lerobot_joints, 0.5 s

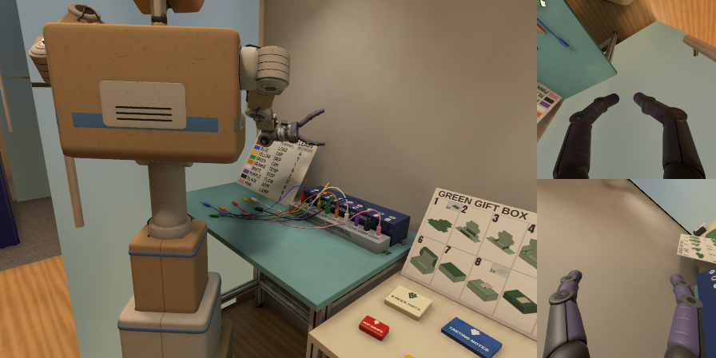R joints 69 -14 98 29 51 107 127, 415 -475 1188, -34 -90 26, -64 2 -77, 126, tips 0 -74 146, 0 74 147. L joints 121 17 -115 136 -72 -5 130, 342 200 1130, 33 10 -94, -27 96 1, 20, tips 0 18 146, 0 -18 147. Torso joints 669. Base. Camera -833 -297 1352, 96 2 -29, 3 -100 3
{"right_j1.pos": 69.4, "right_j2.pos": -14.0, "right_j3.pos": 97.7, "right_j4.pos": 28.7, "right_j5.pos": 51.0, "right_j6.pos": 106.9, "right_j7.pos": 127.4, "right_grip.pos": 100, "right_thumb_x.pos": 0.0, "right_thumb_y.pos": -74.5, "right_thumb_z.pos": 146.1, "right_index_x.pos": 0.0, "right_index_y.pos": 73.8, "right_index_z.pos": 146.7, "left_j1.pos": 120.5, "left_j2.pos": 16.8, "left_j3.pos": -115.1, "left_j4.pos": 135.9, "left_j5.pos": -72.0, "left_j6.pos": -5.4, "left_j7.pos": 130.3, "left_grip.pos": 16, "left_thumb_x.pos": 0.0, "left_thumb_y.pos": 18.5, "left_thumb_z.pos": 146.2, "left_index_x.pos": 0.0, "left_index_y.pos": -18.5, "left_index_z.pos": 146.7, "t1.pos": 668.7, "forward.pos": 0.0, "left.pos": 0.0, "turn_left.pos": 0.0}

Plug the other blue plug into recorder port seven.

{"right_j1.pos": 47.1, "right_j2.pos": -12.0, "right_j3.pos": 60.9, "right_j4.pos": 23.9, "right_j5.pos": 47.1, "right_j6.pos": 107.0, "right_j7.pos": 132.1, "right_grip.pos": 100, "right_thumb_x.pos": 0.0, "right_thumb_y.pos": -74.4, "right_thumb_z.pos": 146.1, "right_index_x.pos": 0.0, "right_index_y.pos": 73.6, "right_index_z.pos": 146.8, "left_j1.pos": 120.3, "left_j2.pos": 16.8, "left_j3.pos": -115.3, "left_j4.pos": 135.6, "left_j5.pos": -72.0, "left_j6.pos": -5.6, "left_j7.pos": 130.2, "left_grip.pos": 16, "left_thumb_x.pos": 0.0, "left_thumb_y.pos": 19.3, "left_thumb_z.pos": 146.2, "left_index_x.pos": 0.0, "left_index_y.pos": -18.8, "left_index_z.pos": 146.0, "t1.pos": 669.8, "forward.pos": 0.0, "left.pos": 0.1, "turn_left.pos": 0.0}
